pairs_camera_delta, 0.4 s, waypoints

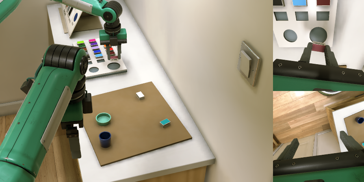R -144 105 912, 1 79 62, -13 -61 78, 110. L -97 -150 1639, 1 79 61, 99 -8 9, 33. Camera 974, -1 -79 -62

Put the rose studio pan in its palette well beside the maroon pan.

R: position x=+0 y=+0 z=+0 rotation rx=+0.0 ry=+0.0 rz=+0.0 | L: position x=-9 y=-30 z=+66 rotation rx=+0.3 ry=-8.3 rz=-6.4 grip=-8
